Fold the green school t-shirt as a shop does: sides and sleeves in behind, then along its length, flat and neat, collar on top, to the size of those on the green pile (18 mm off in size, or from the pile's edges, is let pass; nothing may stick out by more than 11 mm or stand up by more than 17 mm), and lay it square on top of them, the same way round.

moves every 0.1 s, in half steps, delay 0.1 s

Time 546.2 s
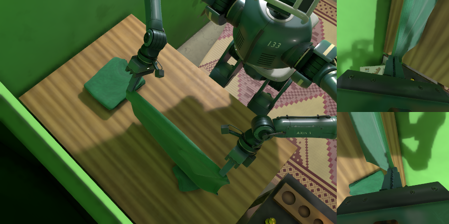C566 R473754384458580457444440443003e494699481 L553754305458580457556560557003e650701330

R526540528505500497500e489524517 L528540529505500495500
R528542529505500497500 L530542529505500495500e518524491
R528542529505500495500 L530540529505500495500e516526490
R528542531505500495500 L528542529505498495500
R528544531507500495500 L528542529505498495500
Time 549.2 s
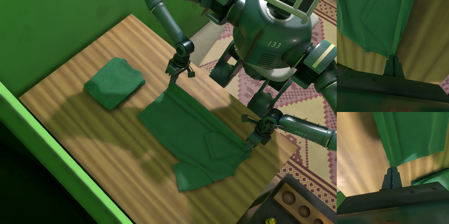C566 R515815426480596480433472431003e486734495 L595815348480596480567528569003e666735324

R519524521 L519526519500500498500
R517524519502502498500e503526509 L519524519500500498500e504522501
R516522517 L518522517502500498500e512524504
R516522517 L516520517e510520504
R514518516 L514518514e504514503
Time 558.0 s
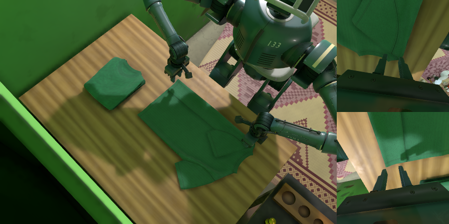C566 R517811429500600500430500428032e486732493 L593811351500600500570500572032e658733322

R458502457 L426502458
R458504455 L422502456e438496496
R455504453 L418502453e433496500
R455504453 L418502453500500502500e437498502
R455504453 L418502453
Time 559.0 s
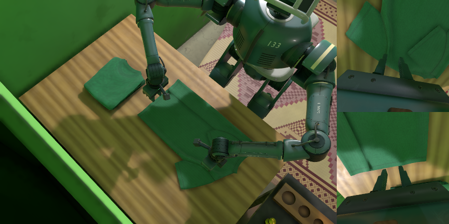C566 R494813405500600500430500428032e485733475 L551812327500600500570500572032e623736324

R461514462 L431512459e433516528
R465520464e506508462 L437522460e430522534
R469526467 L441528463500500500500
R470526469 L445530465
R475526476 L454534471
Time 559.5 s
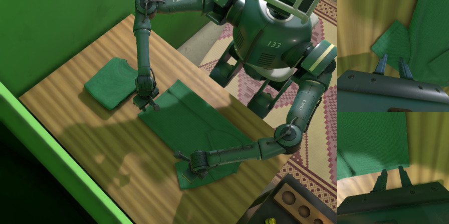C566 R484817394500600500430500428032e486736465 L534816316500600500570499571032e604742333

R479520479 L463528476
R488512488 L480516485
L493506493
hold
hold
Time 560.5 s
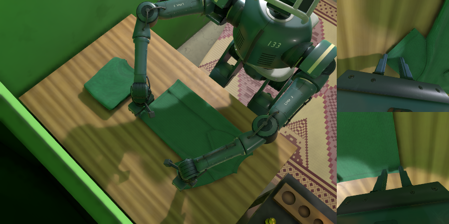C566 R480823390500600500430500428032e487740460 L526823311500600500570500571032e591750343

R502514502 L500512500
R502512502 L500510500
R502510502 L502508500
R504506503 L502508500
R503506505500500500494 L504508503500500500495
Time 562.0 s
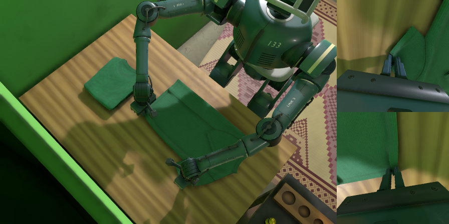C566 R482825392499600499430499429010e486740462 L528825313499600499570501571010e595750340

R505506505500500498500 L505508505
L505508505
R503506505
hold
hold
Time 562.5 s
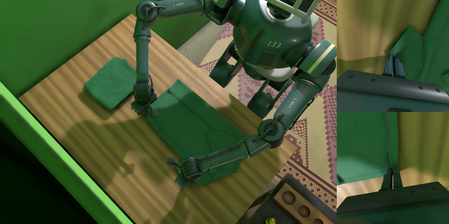C566 R483825393500600499430499429005e486740462 L529825313500600500570500571005e596750339

R500506502502500500495 L504508501500500500495
hold
L504508501500500498500
hold
hold
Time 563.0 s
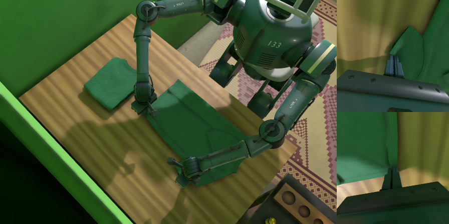C566 R483826393499600500430499429002e486740462 L529825313499600500570501571002e597749339

hold
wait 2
R502500502498500500500 L502494500500500500500
R502494502498500502500 L502482500
R502492502497500504500 L502474500498500502500
R500492500495500505500 L504470503495500503500
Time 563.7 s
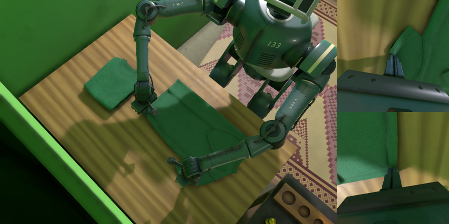C566 R483825393499600499430498429002e486740463 L529824313499600500570501571002e597748338

R500492500495500505500 L506470503495500503500e523470481
R500490500495500505500 L507470505497500504500e519468483
R502490500493500505500 L507468507497500504500e523472483
R502490502493500505500 L509466509497500504500
R503492505495500505500 L512466512495500503500
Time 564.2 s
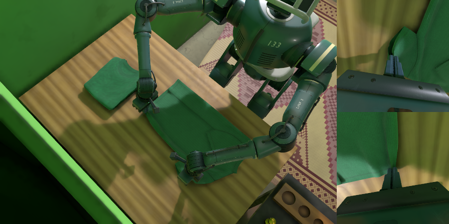C566 R483823394494600494430492429002e486738466 L530816315496600496570506571002e603741333

R504490503495500507500 L514462514495500503500
R504490503493500507500 L518464517495500503500
R503488505493500507500 L520464517495498505500
R503488507493500507500 L521466521495500505500
R505490505493500507500 L525468524495500505500
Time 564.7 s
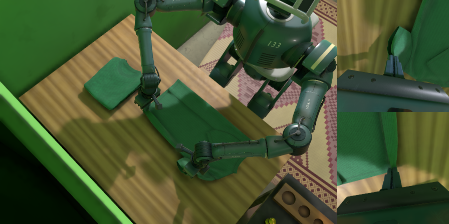C566 R484820395489599489431484430002e485736470 L534806319492599492569512571002e611734328

R505490505493500507500 L526468526495500505500e532470489
R505490507493500509500 L530472529495500505500e532468491
R505490507491500509500 L532474531495500503500e536474491
R507490507491500507500e500490516 L534476531495500503500
R507492507493500507500 L535478534495500505500
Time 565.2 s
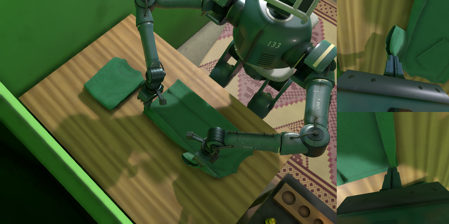C566 R486817396482597482432474431002e485735475 L542798326487598487569518570002e621727325

R507494507493500507500 L533484533495500505500
R505496505495500505500 L521492521
hold
R500500500 L500500500500500500500
L500500500
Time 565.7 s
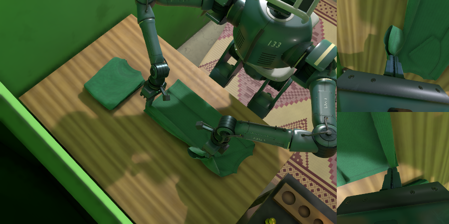C566 R487816398477595477434468432002e485734478 L548794332484597484568523570002e627724324

hold
hold
hold
hold
R504498503497500504500 L516496517498500502500
R507496507493500507500 L532494531495500505500
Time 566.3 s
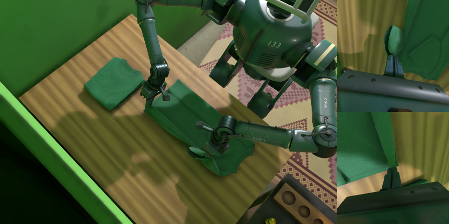C566 R487816398477595477434468432002e485734478 L548794333484597484568523570002e627724324

R509494509491500509500 L541496539493500507500
R509496509493500507500 L539500538493500505500
R507498509493500507500 L537504538495500505500
R507498509493500507500 L537508536495500505500
R509498509493500507500 L537512536495500505500
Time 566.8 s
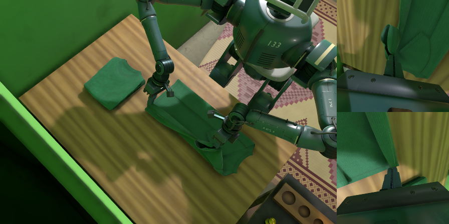C566 R489815400471591470436459435002e485734482 L558794343478595478567531568002e634723323

R509500509493500509500 L535518534495500505500e508502501
R509502509493500509500 L532522531495500505500
R509502509493500507500 L528522531495500505500
R509502509493500505500 L528526529495500503500
R509504509493500505500 L526528526493500503500
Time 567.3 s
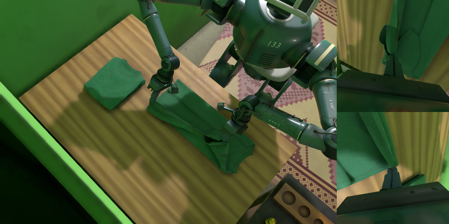C566 R492815402465587465439450438002e485736486 L566799352474593474565537566002e637725322

R509506509493500507500 L523530524493500505500
R509506509495500507500 L519532521495500505500
R509506507495500505500 L516532517495500505500
R509506509493500505500 L514532514495500505500
R509508509493500507500 L512532512495500503500
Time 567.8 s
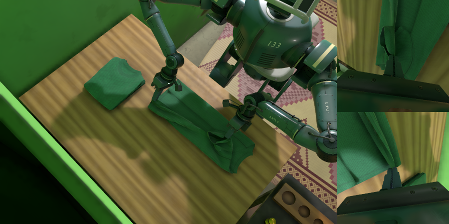C566 R494816405461583460442444441002e485739488 L572807357470590469563543564002e635731322

R509508509495500507500 L511532510497500504500
R511508510495500505500 L509532507497500504500
R511508510495500503500 L507532507495500503500e488524502
R509508509495500503500 L505530505495500503500e485522504
R509510509495500503500e500506500 L501526504497500506500e491520505
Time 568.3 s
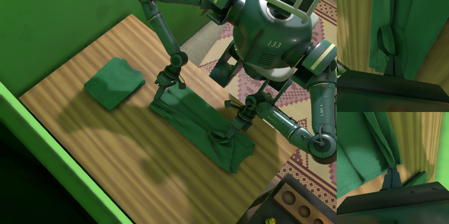C566 R497818407457579456445439443002e486742490 L574816359467588466562547563002e633738322

R511510510495500503500e501510506 L502524502497500504500
R509508507497500504500e502518510 L500520500
R505508507 L500516500498500502500
R500502502500500502500
hold
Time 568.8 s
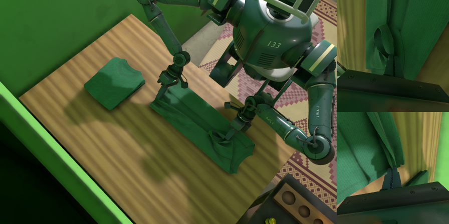C566 R499820409455577454446436445002e486746492 L574821360465586464561550562002e631742322

hold
hold
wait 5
R502502502505500495500 L500500500503500496500
R502504502510500489500 L500502498507500493500
R502504502515500484500 L498502498510500489500
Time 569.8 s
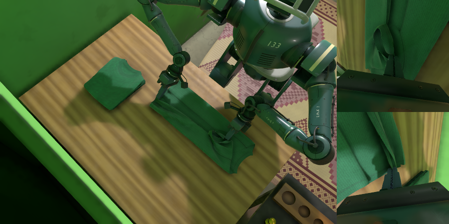C566 R499821410457579456445439443002e486745492 L575821360466588465561548562002e631742322

R504504503519500483500 L498504498512500488500
R504506503521500481500 L498504500512500488500
R504506503521500479500 L498504498512500488500
R504504503521500479500 L498502498512500488500
R503504505521500479500 L498502498514500488500
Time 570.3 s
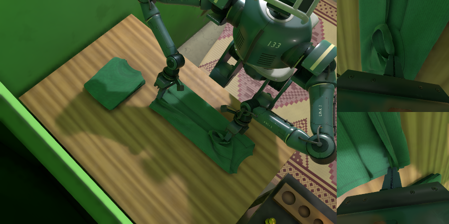C566 R499822410471591471436459435002e485741489 L574822359476594475566535567002e632739322

R504504503519500483500e497484477 L500504500512500490500
R504504503514500486500 L500502500509500491500
R502502502507500491500 L500502500
hold
hold
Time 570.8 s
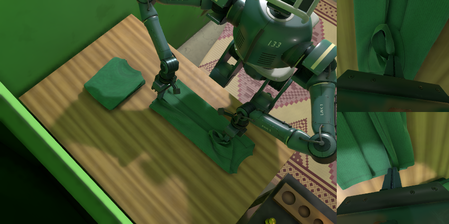C566 R500823411483597482432476431002e485738485 L574822359483597483568524569002e632737322

L500500500
hold
hold
R500500500500500500510 L500500500500500500510
R500500500500500500509 L500500500500500500509
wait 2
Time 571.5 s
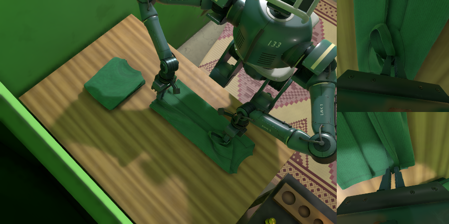C566 R500823411483597482432475431011e485738485 L574822359483597483568525569011e632737322

hold
hold
R500500500500500500505 L500500500500500500506
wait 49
R502500502502500498500 L502500502500500498500
R505500505505500497500 L505500505505500497500
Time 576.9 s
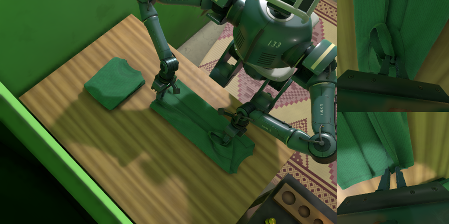C566 R500823411483597482432475431016e485738485 L574822359483597483568525569017e632737322

R509500507507500495500 L509500509507500493500
R512500512507500493500 L510500512507500491500
R514500514507500491500 L514500514507500491500
R518500517510500489500 L516498517509500491500
R518496517510500489500 L520496517509500491500
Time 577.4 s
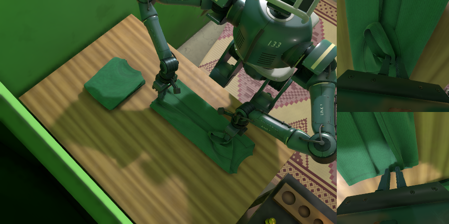C566 R502823413488599488431483429016e485738485 L576822361489599488569517570017e632736322

R517492519509500491500 L519494519509500491500
R517488519507500493504 L517488519509500491503
R516484515507500495500 L514484514507500493500
R512480512505500495508 L511480510505500495508e502482500
R509476509505500495500 L509476507503500496500
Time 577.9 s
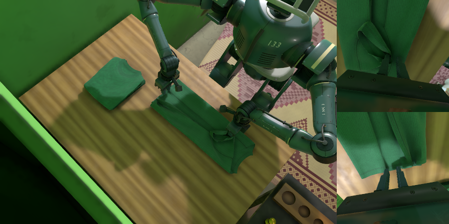C566 R507820418495600495430493429020e485737486 L581820366496600496570506571020e633735322

R507472509505500497506 L507472507503500496507
R505470505505500497500 L507470507505500497500
R504470503503500496507e501480504 L505470505505500497506
R504474503503500496500 L504472503
R502480502 L502480500500500498500
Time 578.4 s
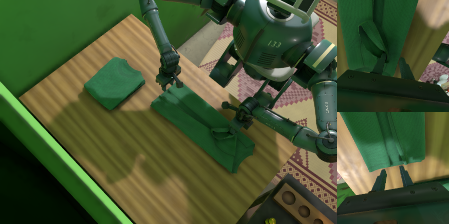C566 R509813420499600499430498429040e485733487 L583813368499600499570501571039e635731322

R500488500 L500490500
hold
hold
hold
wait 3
R498502498500500500488 L498500498500492500484
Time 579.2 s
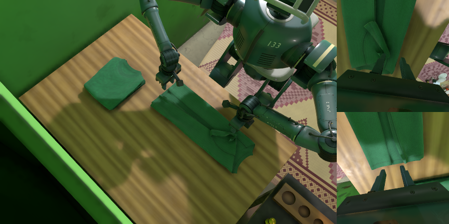C566 R509810420500600500430500429040e485732488 L583810368500600500570501571039e636729322

R495502493 L497502495500484500500
R492502489 L497502495500478500500
R492500487 L497502493500476500500
R492502489 L497504493500474500500e500498500
R492502489 L497504493500474500500
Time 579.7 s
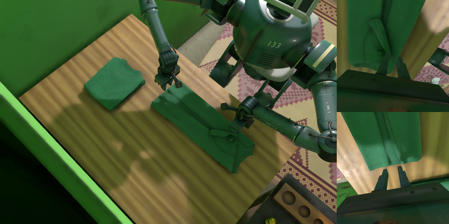C566 R507810418500600500430500429028e485732486 L582810367500600499559501581023e636730322

R490504486 L497504493500472500500
R490504484 L495504491500468500500
R490506486 L495504491500466500500
R490508486 L495504491500466500500
R490508486 L497504491500464500500
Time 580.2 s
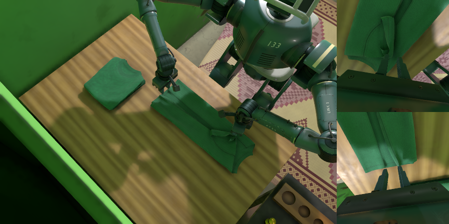C566 R505811414500600500430500429028e485732483 L581811365500600500535501594023e636731322

R490508486 L496504489500464500500
R492508487 L496504489500464500500
R492510487 L495504491500462500500e500500500
R492510489 L495504491500462500500
R492510489 L495504491500462500500
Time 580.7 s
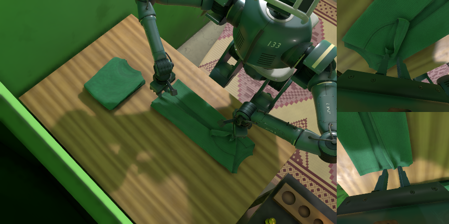C566 R502814411500600500430500429028e485733480 L580813362500600500502500600023e637732322

R494510489 L495506491500462500500
R493510491 L495506491500464500500
R493512491 L496504489500464500500
R495514493 L496504489500464500500
R495514493 L497504491500466500500
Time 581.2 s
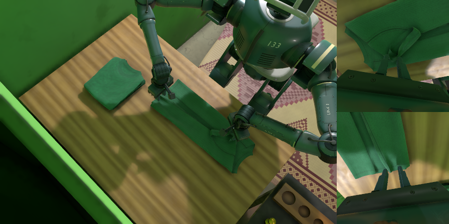C566 R501817408500600500430500429028e485735477 L579814360500600500468500595023e637734321

R497514493 L497504493500468500500e500500500
R497514493 L495504493500470500500
R497514495 L495504493500472500500
R497514495 L497504493500474500500
R498514498 L499502494500476500500
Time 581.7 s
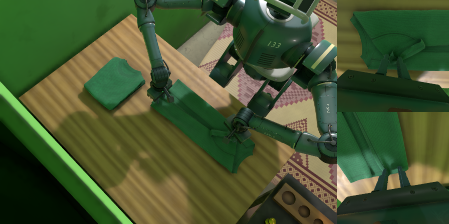C566 R499820406500600500430499429028e485737475 L578815358500600500442500581023e638735321

R498512498 L497502493500480500500
R498510498 L497502495500482502500
hold
L500500500500496500500
hold
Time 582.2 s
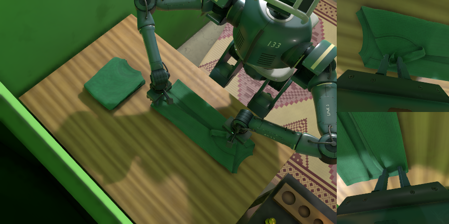C566 R499823406500600500430500429028e485738474 L577815356500600500429500570023e638736321

hold
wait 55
L500506500
L500514498
L498520498
L498522500
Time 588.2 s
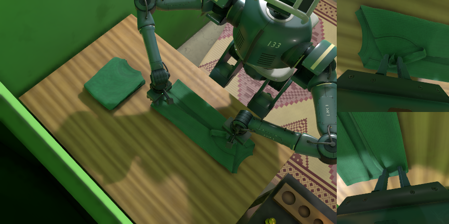C566 R499823406500600500430499429028e485738474 L577817356500600500428500570023e638736321

L500522500
L500522500
L500522500e496504499
L498518498
hold
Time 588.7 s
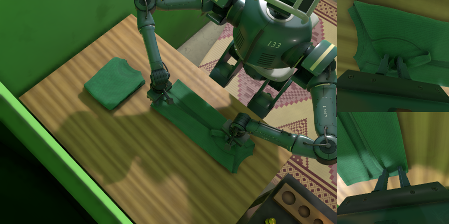C566 R499823406500600500430499429028e485738474 L577823356500600500429500570023e637739322

hold
hold
L500500500500500500493
hold
hold
hold
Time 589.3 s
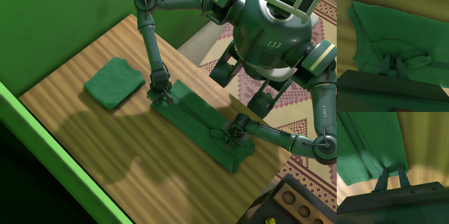C566 R499823406500600500430500429028e485738474 L577824356500600500429500570016e636739322

L500502500500500500494
hold
hold
hold
L500500500500500500497
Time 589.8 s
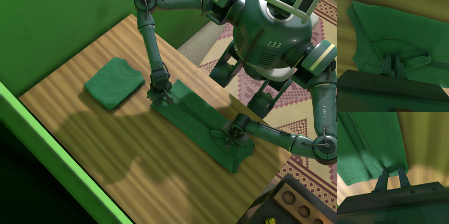C566 R499823406500600500430499429028e485738474 L577824356500600500429500570011e636739322

hold
hold
hold
L500500500500500500495
hold
hold
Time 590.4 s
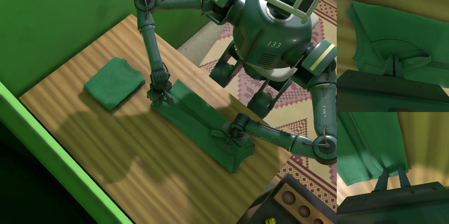C566 R499823406500600500430499429028e485738474 L577824356500600500429500570002e636739322

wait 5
L504494503500508500500
L507486507500514500500
L507480509500520500500
L505478507500522500500
L505476507500524500500
